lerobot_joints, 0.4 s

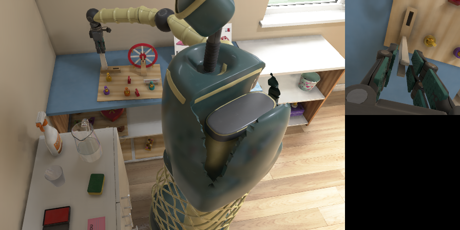R joints 91 -1 66 37 110 77 -27, 992 69 201, 0 -1 -100, -89 47 0, 27. Torso joints 749. Base. Camera -452 505 1230, 53 -38 -76, -56 -83 3
{"j1.pos": 90.9, "j2.pos": -1.4, "j3.pos": 66.3, "j4.pos": 36.7, "j5.pos": 109.6, "j6.pos": 77.1, "j7.pos": -26.7, "grip.pos": 24, "t1.pos": 749.2, "forward.pos": 0.0, "left.pos": 0.0, "turn_left.pos": 0.0}

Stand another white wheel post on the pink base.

{"j1.pos": 90.5, "j2.pos": -1.5, "j3.pos": 66.2, "j4.pos": 36.6, "j5.pos": 109.4, "j6.pos": 76.7, "j7.pos": -26.7, "grip.pos": 24, "t1.pos": 749.2, "forward.pos": 0.0, "left.pos": 0.0, "turn_left.pos": 0.0}
